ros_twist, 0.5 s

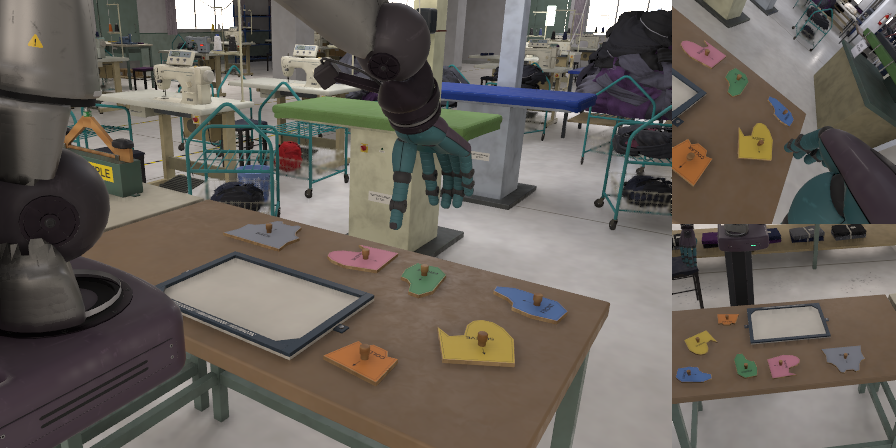R 430 -214 323, 0 0 -100, 100 0 0, 96, tips 15 -12 123, 21 106 124, 4 106 125, -13 107 122, -28 104 102. Base. Camera -217 -534 554, 77 54 -33, 57 -82 1

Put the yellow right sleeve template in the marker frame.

twist: {linear: {x: -0.007, y: -0.003, z: 0.001}, angular: {x: 0.00, y: 0.00, z: 0.00}}
gripper: {position: 0.096}
thumb: {thumb_x: 0.000, thumb_y: 0.000, thumb_z: 0.000}
index: {index_x: 0.000, index_y: 0.000, index_z: 0.000}
middle: {middle_x: 0.000, middle_y: 0.000, middle_z: 0.000}
ring: {ring_x: 0.000, ring_y: 0.000, ring_z: 0.000}
little: {little_x: 0.000, little_y: 0.000, little_z: 0.000}
cmd_vel: {linear: {x: 0.047, y: 0.022}, angular: {z: -0.002}}
